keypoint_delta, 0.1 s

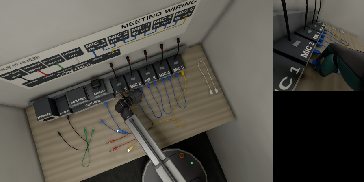R -16 1372 235, -11 95 30, 95 1 31, 0, tips 15 35 121, 16 61 122, 7 32 77, -8 29 71, -17 29 63. Base. Camera 1404, 0 98 18, 100 0 0

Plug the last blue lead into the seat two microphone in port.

R498500503t504528486i506471488m500500500r500500498l501500501 B500500500
